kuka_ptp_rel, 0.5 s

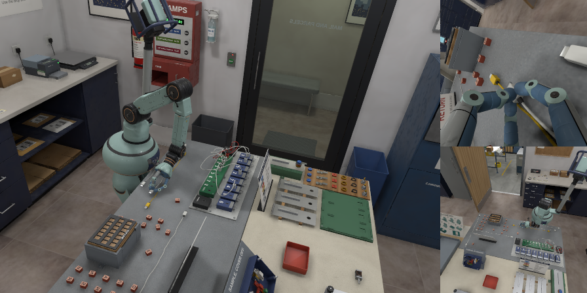R joints 17 44 139 -99 59 9, 236 -301 909, -17 -85 -50, 11 49 -86, 4, tips 0 -4 142, 12 2 144, -13 2 144. Torso joints 315. Base. Camera 877 -1500 2023, -21 82 -53, 95 29 8

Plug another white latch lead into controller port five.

PTP_REL {A1 0.21, A2 -5.26, A3 1.66, A4 1.93, A5 -0.52, A6 -4.17}
GRIP(12.3)
